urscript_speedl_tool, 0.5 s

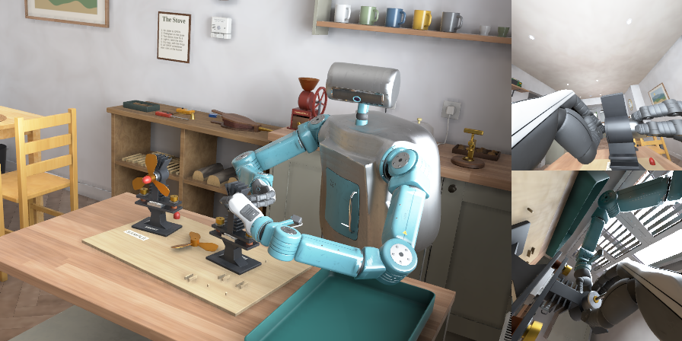R 12 524 1426, -65 -2 -76, 74 -26 -63, 37, tips 15 21 125, 21 73 126, 4 73 126. L -31 521 1367, -41 37 83, 65 76 -2, 0, tips 21 -44 80, 17 -48 124, 6 -43 74. Base. Camera 707, 2 29 96, 100 -7 0

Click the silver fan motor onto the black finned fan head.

speedl(in_tool([0.000, 0.000, -0.018, 0.00, 0.02, -0.01]), a=5) # right
rq_move(167) # right
set_thumb([0.000, 0.009, 0.000]) # right
set_index([0.000, -0.009, 0.000]) # right
set_middle([0.000, -0.009, 0.000]) # right
speedl(in_tool([0.000, 0.000, 0.000, 0.00, 0.00, 0.00]), a=5) # left
rq_move(255) # left
set_thumb([0.000, 0.000, 0.000]) # left
set_index([0.000, 0.000, 0.000]) # left
set_middle([0.000, 0.000, 0.000]) # left
set_base([0.000, 0.000, 0.000])
